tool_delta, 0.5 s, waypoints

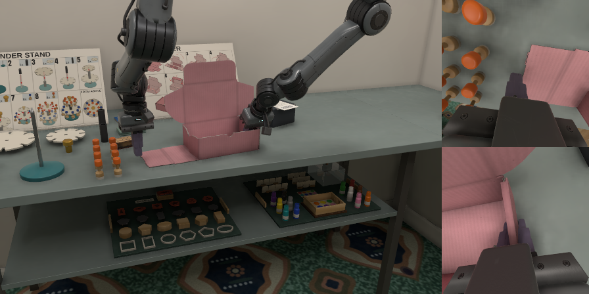R 97 495 1321, -23 84 49, 91 0 42, 13. L -248 487 1159, 0 100 0, 91 0 42, 0. Base. Camera 522, 0 38 93, 100 -1 0

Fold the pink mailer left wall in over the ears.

R498501503500501500494 L500506525500500500500 B500500500
